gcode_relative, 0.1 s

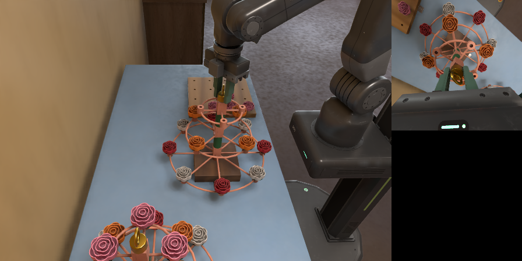R 466 50 287, 0 0 -100, -63 78 0, 27. Base. Camera 571 662 727, -4 -73 -68, -100 4 2

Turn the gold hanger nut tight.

G91 G1 X0.0 Y0.0 Z0.0 A0.1 B0.2 C-1.1 S17.9
